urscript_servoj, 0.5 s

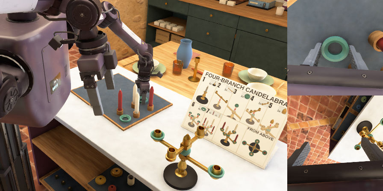R joints 168 40 -110 138 -67 52 -170, 298 -115 494, 20 0 -98, 0 100 0, 110. L joints 71 79 -121 65 -42 16 -80, 319 635 27, 0 0 -100, 28 -96 0, 56. Torso joints 839. Base. Camera 446 -691 866, -8 85 -52, 99 13 6
servoj([2.9372, 0.6953, -1.9149, 2.4106, -1.1670, 0.9042, -2.9638]) # right
rq_move(0) # right
servoj([1.2446, 1.3838, -2.1124, 1.1324, -0.7353, 0.2715, -1.4017]) # left
rq_move(125) # left
set_torso([0.839])
set_base([0.000, 0.000, 0.0000])

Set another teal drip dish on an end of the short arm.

servoj([2.9383, 0.6974, -1.9145, 2.4121, -1.1676, 0.9049, -2.9638]) # right
servoj([1.4169, 1.5569, -2.0027, 1.2875, -0.9998, 0.1543, -1.5132]) # left
rq_move(148) # left
set_base([0.000, 0.000, -0.0001])
